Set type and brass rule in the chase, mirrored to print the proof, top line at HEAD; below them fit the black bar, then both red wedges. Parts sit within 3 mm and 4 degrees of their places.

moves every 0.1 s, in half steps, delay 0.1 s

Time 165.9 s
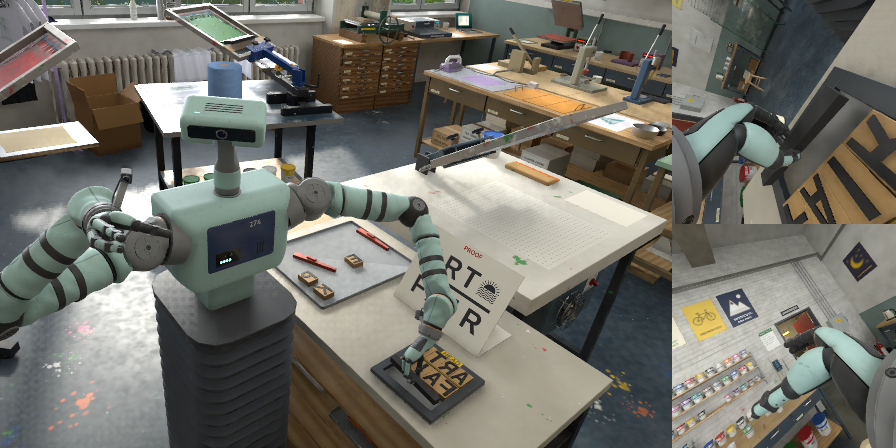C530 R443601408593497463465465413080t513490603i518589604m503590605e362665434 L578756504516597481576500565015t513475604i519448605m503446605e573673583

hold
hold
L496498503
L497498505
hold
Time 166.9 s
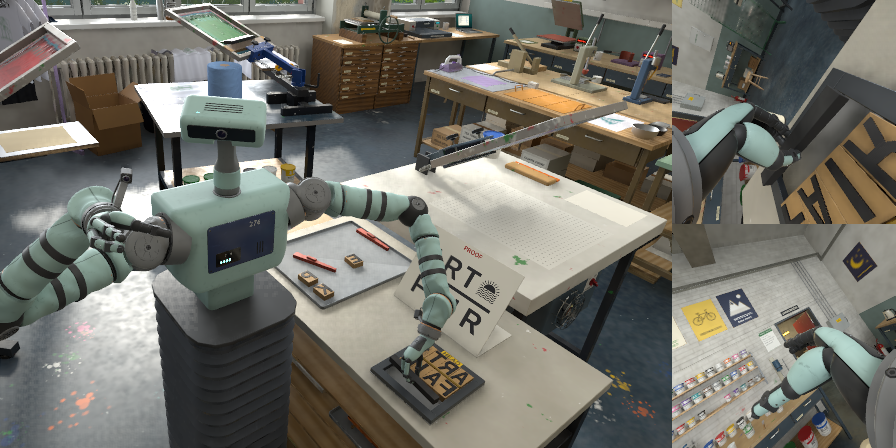C530 R443601408593497463465465413080t513490603i518589604m503590605e362665434 L577757505516597482574500567015t513475604i519448605m503446605e572673584

L499516504
L500510502500498500500
L500504500
L502500498
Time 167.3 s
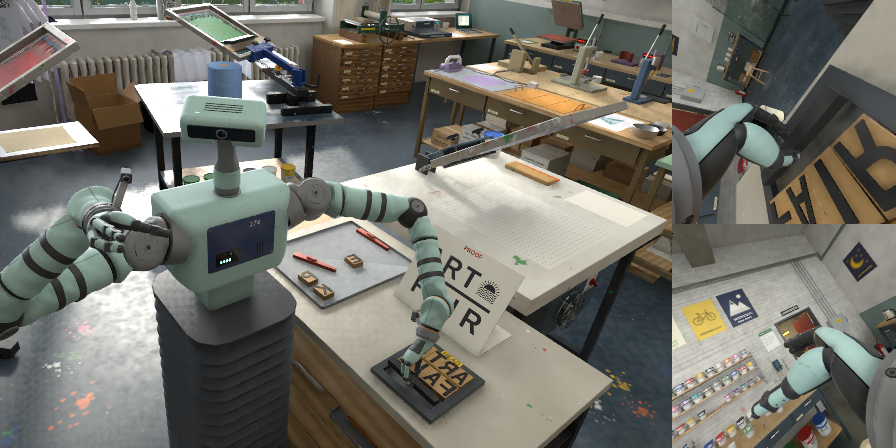C530 R443601408593497463465465413080t513490603i518589604m503590605e362665434 L578760506516597483571500570015t513475604i519448605m503446605e572674584

L503498495
L502502498498500498500
L498506502497500496500
L498508502495500497500
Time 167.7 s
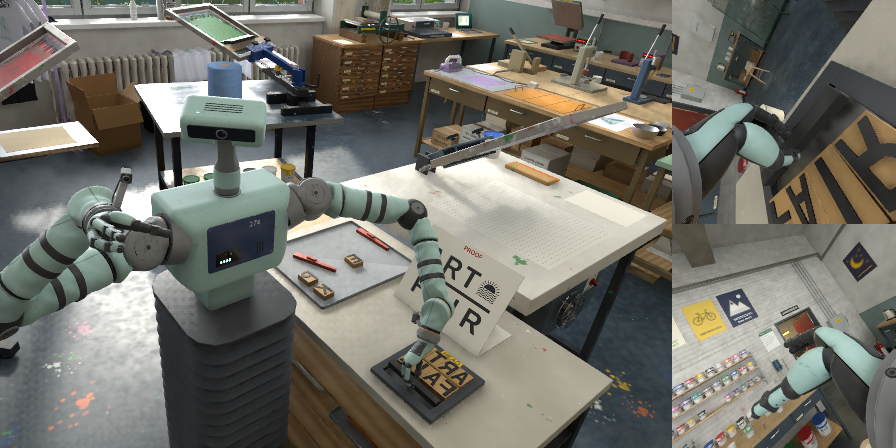C530 R443601408593497463465465413080t513490603i518589604m503590605e362665434 L578761505517597483571500570015t514475604i519448605m504446605e572675583

L498510502495500497500
L498508502
L498504502
hold
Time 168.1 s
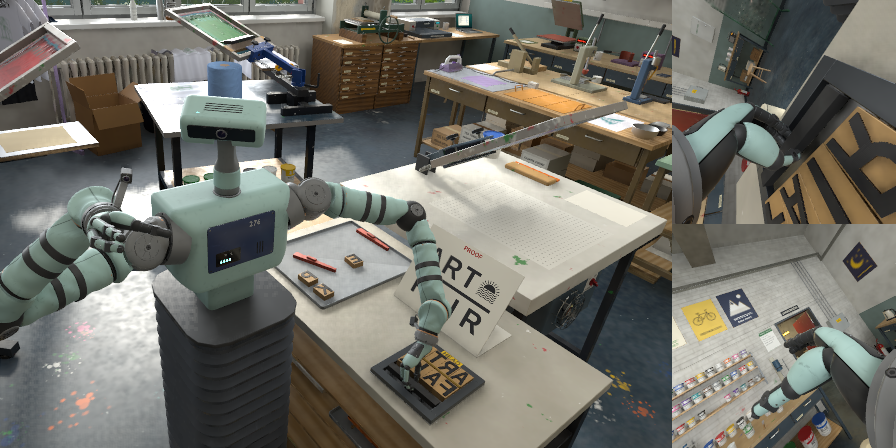C530 R443601408593497463465465413080t513490603i518589604m503590605e362665434 L578764505519596481571500570015t514475604i519448605m504447605e572677584

hold
hold
L498498502t501490497i499507498m500503499
Lt501500500i500501500m500501500
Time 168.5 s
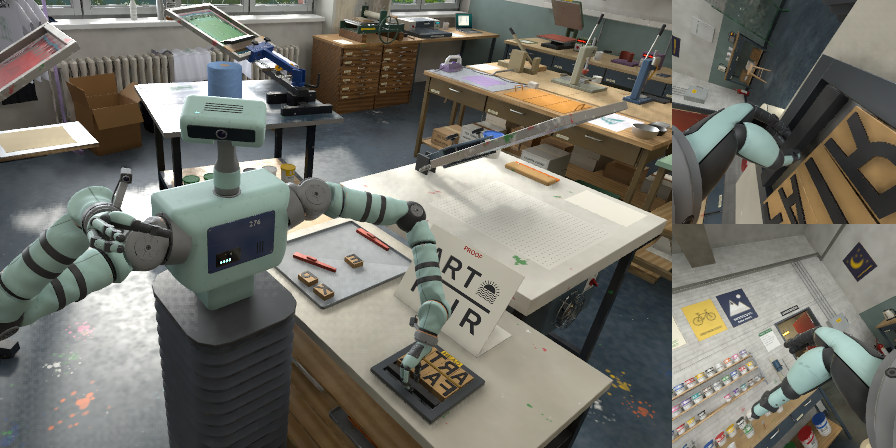C530 R443601408593497463465465413080t513490603i518589604m503590605e362665434 L578764505519596481571500570015t514475604i519448605m504447605e572677584

Lt500501500i500499500m500499500
Lt500501500i500498500m500498500
Lt500501500i500498500m500497500
Lt500502500i500497500m500497500
Lm500498500
Li500498500m500499500
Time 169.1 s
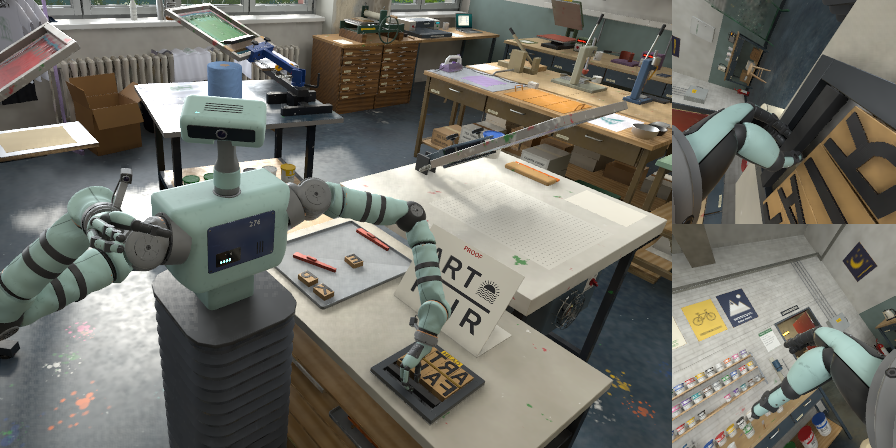C530 R443601408593497463465465413080t513490603i518589604m503590605e362665434 L578764505519596481571500570023t514478605i519444605m503443605e572677584

hold
Lt499501500i499499500
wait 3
L498496502
L496496501503504493500
L496496499509512484500
